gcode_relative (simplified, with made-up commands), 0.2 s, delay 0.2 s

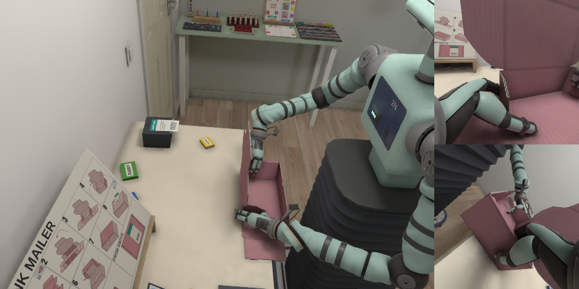R 396 -137 37, 24 11 -96, -4 99 10, 24, tips 18 30 105, 18 71 106, 3 61 104. L 405 63 9, 16 -75 -64, -98 -6 -18, 79, tips 29 5 104, 17 -87 105, 4 -84 105. Base. Camera 540 779 907, 0 -77 -64, -100 -4 6

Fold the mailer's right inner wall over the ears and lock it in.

T1 G91 G1 X0.0 Y0.0 Z0.0 A0.0 B0.0 C0.0 S6.3
T1 M100 (thumb) -1.2 -0.4 0.2
T1 M100 (middle) 0.8 11.8 2.4
T2 G91 G1 X0.0 Y0.0 Z0.0 A0.0 B0.0 C0.0 S79.7
T2 M100 (thumb) 0.1 1.1 -0.9
